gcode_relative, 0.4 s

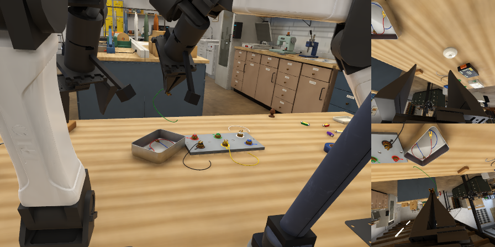R 385 113 193, 69 24 -69, -32 95 0, 2. L 309 295 157, 36 22 -91, -56 82 -3, 75. Camera -230 208 338, 91 -22 -35, -21 -98 6

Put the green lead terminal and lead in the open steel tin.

T1 G91 G1 X-3.9 Y4.6 Z0.8 A0.1 B-0.3 C0.0 S0.0
